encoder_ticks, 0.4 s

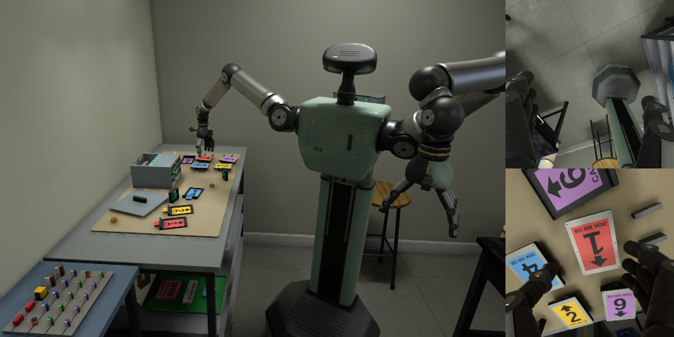R joints 16 121 -120 73 14 47 -105, -77 -816 79, 0 1 -100, -98 -17 0, 81, tips 0 -50 145, 23 48 146, 0 48 146, -23 48 147. L joints -24 142 34 100 -79 45 -139, 495 341 330, 0 0 -100, 0 -100 0, 126, tips 0 76 145, 23 -74 147, 0 -74 147, -23 -74 147. Torso joints 691. Base. Camera 1260 381 718, -77 -50 -39, -55 83 2
2232,3424,688,2876,2203,2581,854,81,0,-50,145,23,48,146,0,48,146,-23,48,147,1774,3663,2439,3181,1153,2559,468,126,0,76,145,23,-74,147,0,-74,147,-23,-74,147,691,0,0,2048

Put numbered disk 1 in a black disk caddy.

2249,3397,637,2847,2257,2572,763,81,0,-51,145,23,49,146,0,48,146,-23,48,147,1774,3663,2438,3181,1153,2559,467,126,0,76,145,23,-74,147,0,-74,147,-23,-74,147,691,0,0,2048
